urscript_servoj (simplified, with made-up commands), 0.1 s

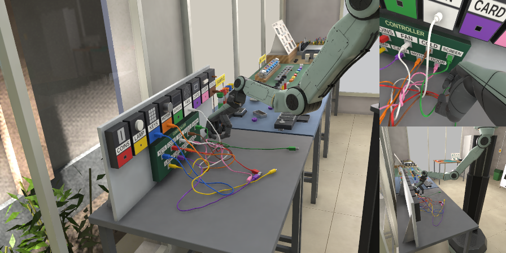R joints 80 30 63 27 -76 -24, 304 -580 912, 14 32 -94, 62 -77 -17, 7, tips 22 38 129, 24 75 130, 8 52 90, -14 48 80. Torso joints 778. Base. Camera 825 767 1550, -26 -89 -36, -95 31 -8
servoj([1.3956, 0.5246, 1.1040, 0.4716, -1.3321, -0.4138])
rq_move(240)
set_thumb([0.022, 0.038, 0.129])
set_index([0.024, 0.075, 0.130])
set_middle([0.008, 0.052, 0.090])
set_ring([-0.014, 0.048, 0.080])
set_torso([0.778])
set_base([0.000, 0.000, 0.0000])

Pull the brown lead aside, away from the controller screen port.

servoj([1.3909, 0.5108, 1.1173, 0.4704, -1.3285, -0.4092])
set_index([0.024, 0.075, 0.131])
set_ring([-0.013, 0.048, 0.080])
